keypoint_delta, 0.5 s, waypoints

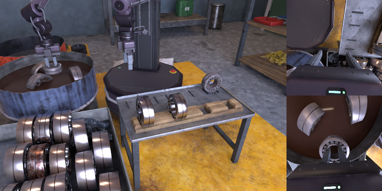R -484 452 1030, 0 100 0, 96 0 29, 24. L -78 398 945, 0 100 0, 29 0 -96, 80. Base. Camera 872, -1 52 85, 100 1 0

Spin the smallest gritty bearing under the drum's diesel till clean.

R500640500467500490535500511 L500500500500500500500500500 B500500500
